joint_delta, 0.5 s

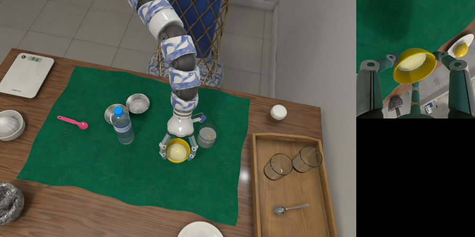R joints 31 34 -37 -2 -9 -22 35, 934 98 107, 49 2 -87, 85 21 48, 78, tips 0 -46 148, 41 23 149, -41 24 149. Torso joints 431. Camera 1280 133 986, -47 -6 -88, -20 98 5

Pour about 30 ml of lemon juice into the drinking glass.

R469421509570300445397486t500506500i487494498m513494498 T498
